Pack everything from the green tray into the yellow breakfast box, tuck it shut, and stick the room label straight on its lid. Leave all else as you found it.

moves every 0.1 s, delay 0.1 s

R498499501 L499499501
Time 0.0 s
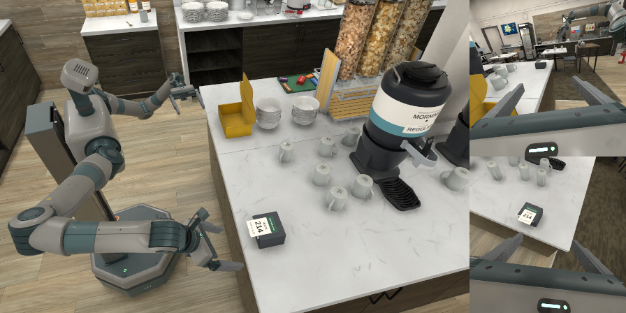C544 R495707363557577529547498412128e372660351 L442725571540517410409497459128e353771636

R498497501 L498498500
R499492501e501494500 L498493500e500494500
R499485500e501487500 L498487500e500487500
R499479500e501480500 L499479501e500480500
R498474500e501476500 L499474501e502476500
R498468501e501474501 L499469501e503472501
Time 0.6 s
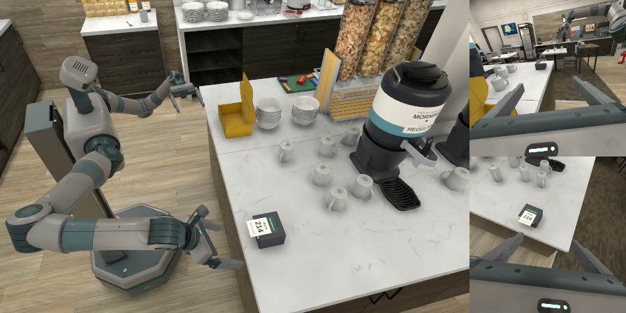C544 R495701363557577529547498412128e372654351 L442720571540517410409497459128e353764636

R498469501e501474500 L498470500e502473501
R498472501e501475500 L498473500e501474500
R499473500e501475500 L498474500e501475500
R499475500e501475500 L499475501e500476500
R499475500e501475500 L499475501e501476500
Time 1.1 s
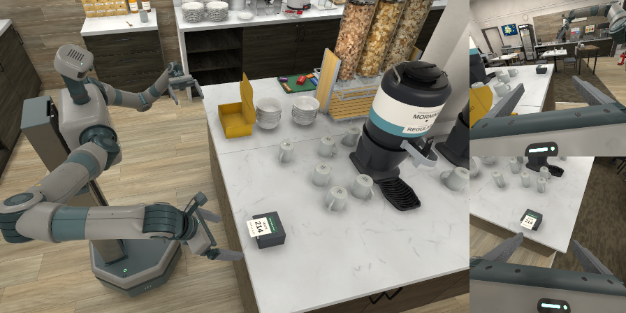C544 R495688363557577529547498412128e372642351 L442707571540517410409497459128e354752637

R498475501e501476500 L499475501e501476500
R498475501e501477500 L498476501e500477499
R498475501e501477500 L498476500e500477499
R499474501e501476500 L498475500e500476500
R499475501e501476500 L498475500e500476500
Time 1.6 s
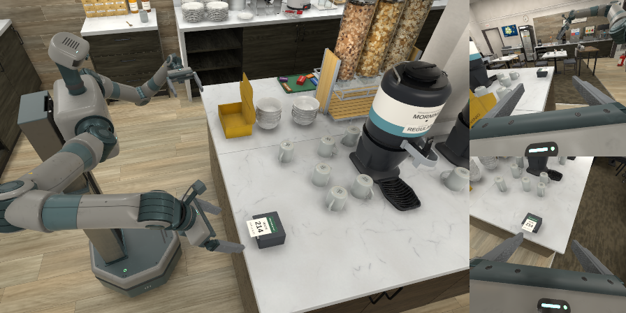C544 R495678363557577529547498412128e372633351 L442697571540517410409497459128e354744636

R499474501e501476500 L498475501e500476500
R498475501e501476500 L498476501e500476499
R498475500e501476500 L499476501e500476499
R498478500e501477499 L499479501e499478498
R498484500e501481499 L499484500e498482498
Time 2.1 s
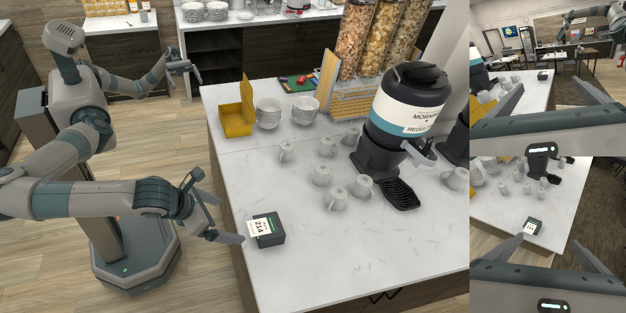C544 R495666363557577529547498412128e372620351 L442685571540517410409497459128e353730636

R498491501e501487500 L498491500
Re501495500
hold
hold
hold
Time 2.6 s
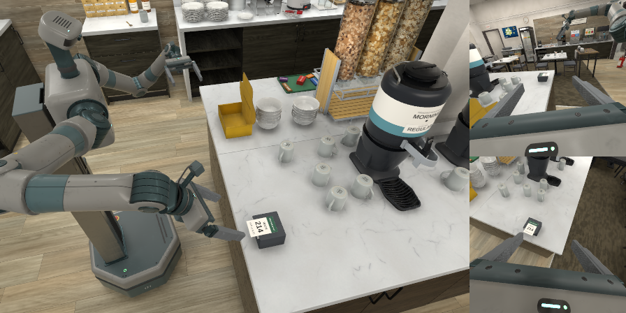C544 R495664363557577529547498412128e372617351 L442682571540517410409497459128e353728636

B501503500
B502507499
B504511499
B506515498
B507519498
B508523497
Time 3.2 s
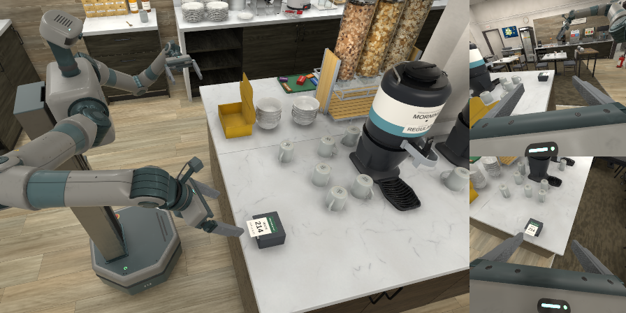C544 R494664368557577529547498412128e370617358 L442682576539518410408497460128e353728643

B509527497
B510531497
B512534497
B513537496
B514541495
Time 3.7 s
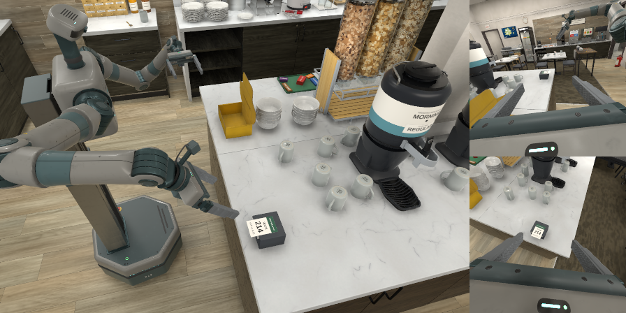C544 R491663383557577528546498411128e367617376 L441682592538517409408497461128e353728661

B515544495
B517547495
B518550495
B518553494
B519556494
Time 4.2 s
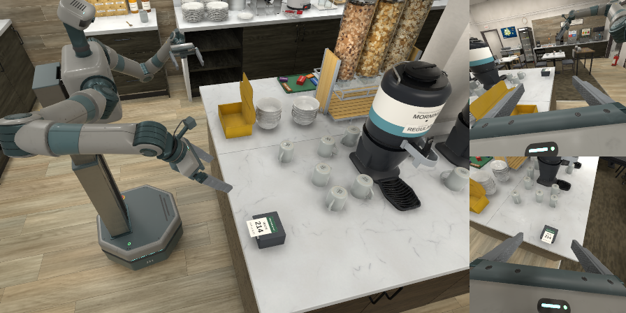C544 R486664407558577527544498410128e362617403 L441682617536518408407497463128e354728688

B520558494
B521560493
B522562493
L499499501 B523564493
B523566493
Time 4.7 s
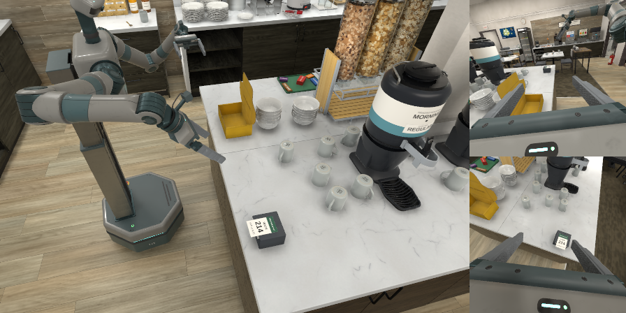C544 R481664438558577525542498409128e357617438 L441682649534518408406497465128e357728723

B524567493
B524568493
B524569492
B525570492
B525571492
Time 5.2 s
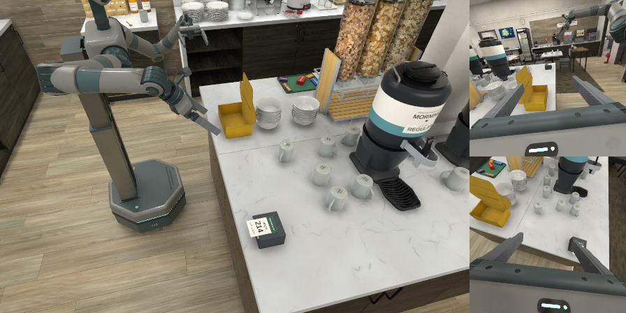C544 R477664473559577524539498408128e353617477 L443682686531517407405497468128e360728762

B525571493
B525571493
B525570492
B524570492
B524570492
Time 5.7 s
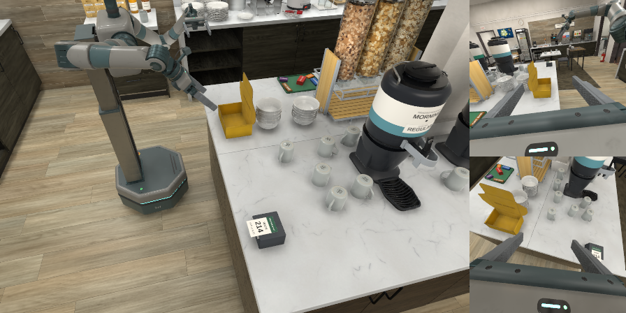C544 R473663510560577522536498407128e349617517 L446682724528517406404497471128e365728802

B524569493
B524567493
B523566493
B523565492
B522563493
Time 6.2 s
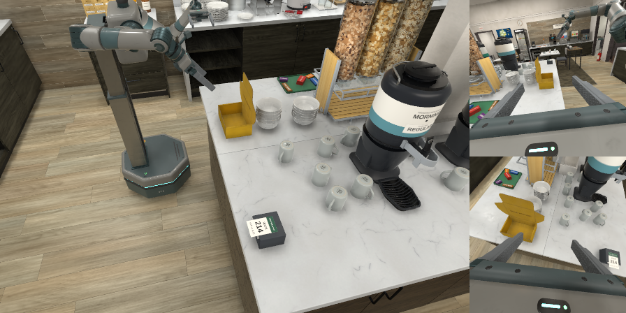C544 R470663546560577520534498406128e347617556 L449682760526517405404497473128e371728840

B522561494
B521559494
B520556493
B519553494
B518551495
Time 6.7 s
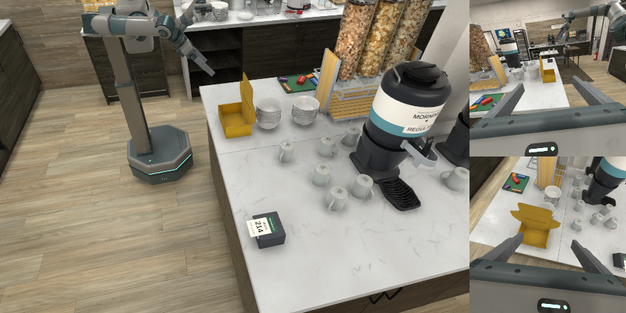C544 R469663577561577518531498405128e346617589 L453682791523517404403497476128e377728873

B517549495
B515546495
B514542495
B513538496
B513535496
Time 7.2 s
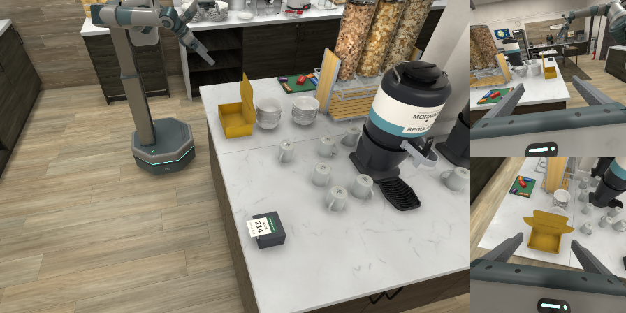C544 R468663601561577517529498404128e345617614 L456682815522517404403497478128e382728898

B511532496
B510528497
B508524498
B507520498
B506517498
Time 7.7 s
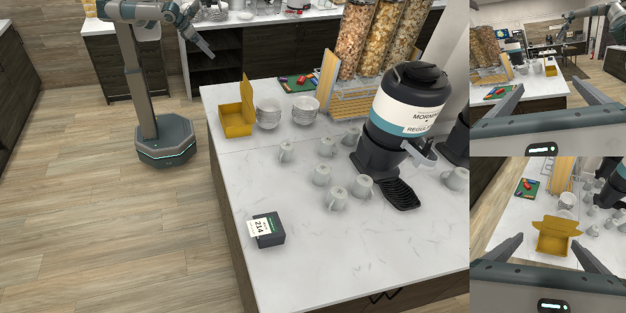C544 R468663616561577517528498404128e345617630 L459682831521517404402497479128e385728913

B505513498
B503508499
B501504500
B502502499
B506503495
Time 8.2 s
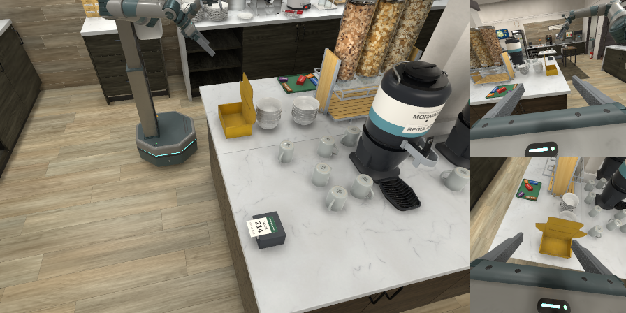C544 R468663620561577516528498404128e346617634 L460682835520517404402497479128e386728917

B513506490
B521509485
B528512480
B534515475
B540517470
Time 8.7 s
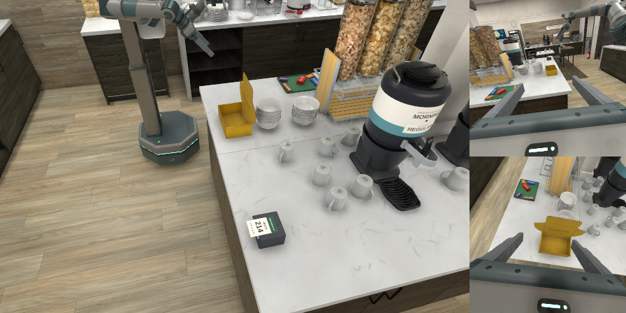C544 R468663620562577513523498403128e347617642 L471682835515517403401497484128e405728921

B546519466
B551521463
B555522459
B558523457
B561525455
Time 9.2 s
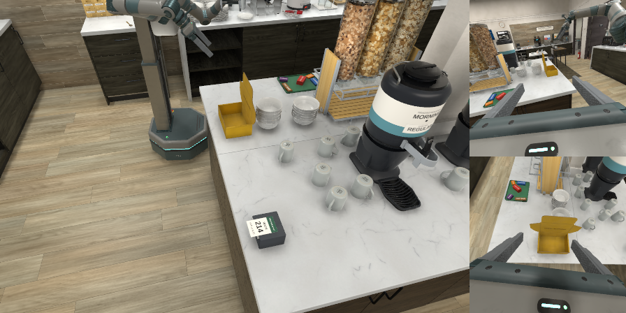C544 R468663618564577504509498400128e352617658 L502682831501517402400497498128e450728926

B563526453
B565526452
B566526452
B565526452
B564525452
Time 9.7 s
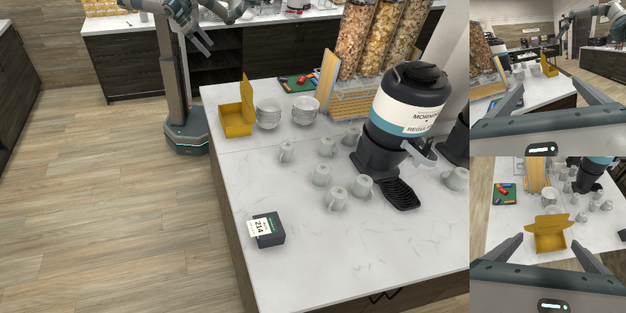C544 R469663617563577493491498400128e361617677 L540682820483517403401497516128e507728923

B562525454
B560524456
B556523458
B552521461
B547520465
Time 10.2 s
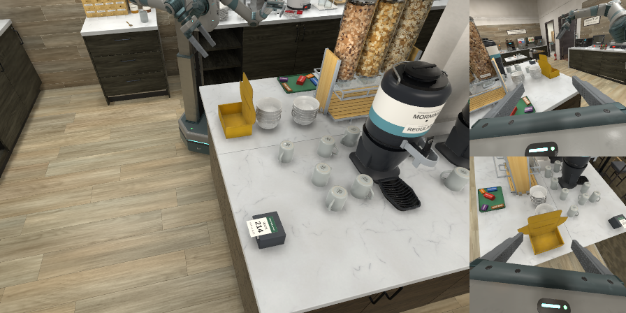C544 R469663616561577483475498403128e369617690 L570682806468517407405497532128e548728913

B542518469
B536515473
B530513478
B523510483
B516507488
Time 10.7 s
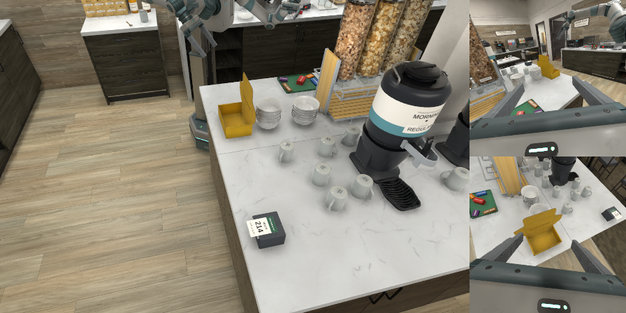C544 R469663615559577476464498407128e379617701 L592682791458517411410497543128e584728900

B509504493
hold
hold
hold
hold
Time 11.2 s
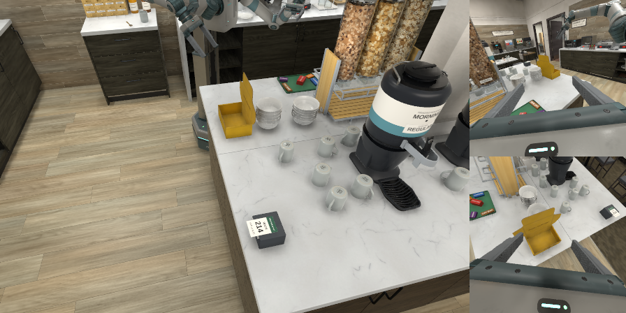C544 R468663615559577475462498407128e380617702 L594682789456517412410497544128e587728899

hold
hold
hold
hold
hold
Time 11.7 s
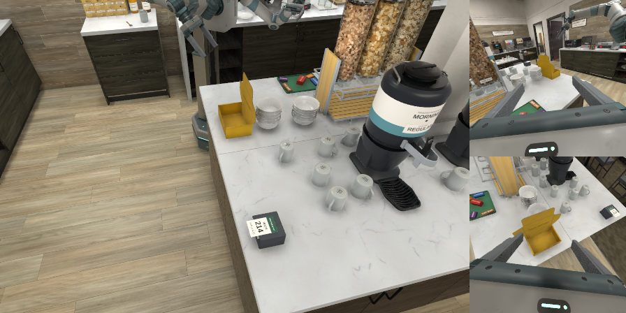C544 R468664615558577475462498407128e380617702 L595682789456517412410497544128e587728899

hold
hold
hold
R513504510500497499500
R527509519500494498497
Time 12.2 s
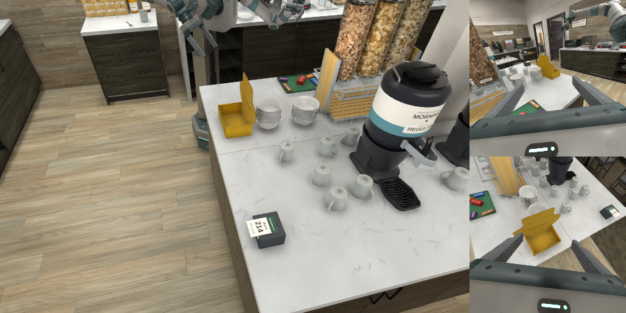C544 R469664615559577475463499407128e381617702 L595682789456517412410497544128e587728899

R545517532501490497500
R555521540501487497500
R561525548501484497500
R562526551501483498496
R560527554502483498500
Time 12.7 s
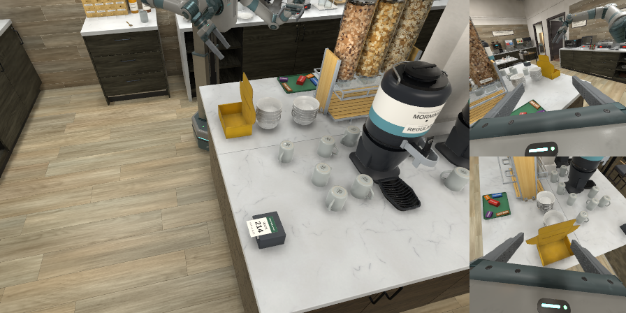C544 R494674633565575489483501401121e384622695 L595682789456517412410497544128e587728899

R559527555502483498500
R557527555503484498500
R557528556503484499497
R556528556503484499500
R556529556503484499500
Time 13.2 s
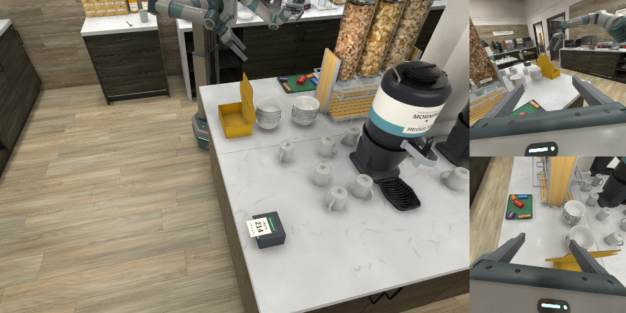C544 R518686655567574507506504400118e393628684 L595682789456518412410497544128e587728899

R556529556504485499500
R555529555504486500497
R554529552504487500500
R552528549504489500500e564592473
R553529548504490501500e572587481
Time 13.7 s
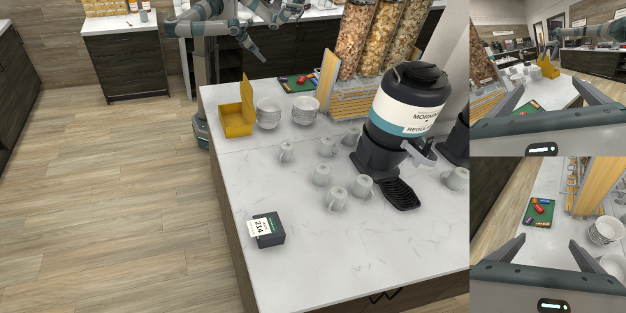C544 R546702681562573528530511405115e419662665 L595682789456518412410497544128e587728899

R555530549504490502496e578577489
R558532549503491502500e583568497
R559533548503492503500
R560534546502494503500
R560534543501495504497
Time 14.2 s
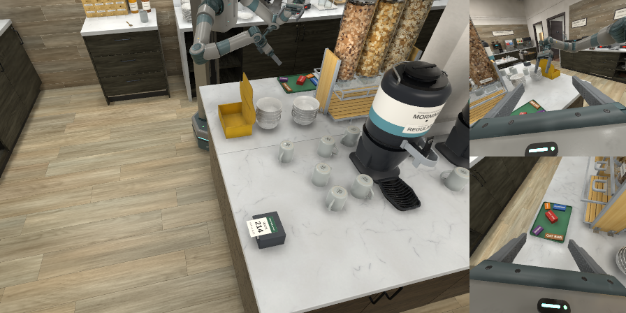C544 R573717702554574540542518411111e455692663 L595682789456517412410497544128e587728899

R561535539500497504500
R562536536499499504500
R563538533498501504500
R564538530497502504497
R565539525495504504500
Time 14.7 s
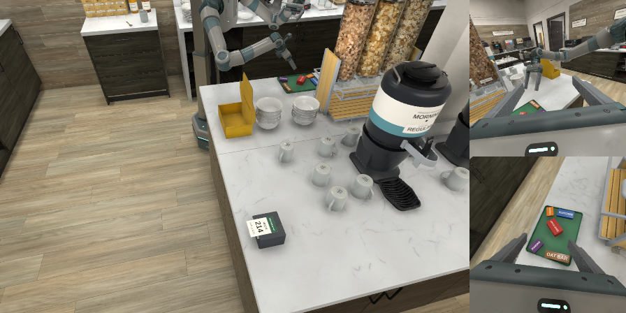C544 R602734718548578541543520412105e489705674 L595682789456517412410497544128e587728899

R566539521494505504500
R567540516492507504500
R568540512491509504496
R564538507489510503500
R556534503488510502500
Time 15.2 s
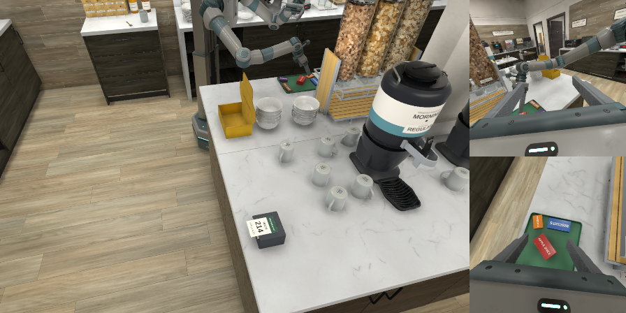C544 R633753726545585527533513406101e519707693 L595682789456517412410497544128e587728899

R540525499488508501500
R525515496489505500500
R511506495
hold
hold
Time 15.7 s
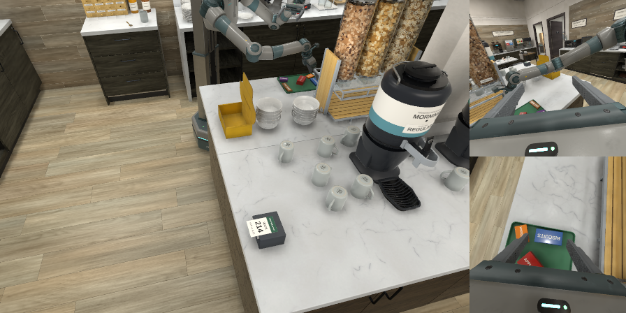C544 R645760726545588513526501403101e530705703 L595682789456517412410497544128e587728899

hold
hold
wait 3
R497498499
hold
R498498500
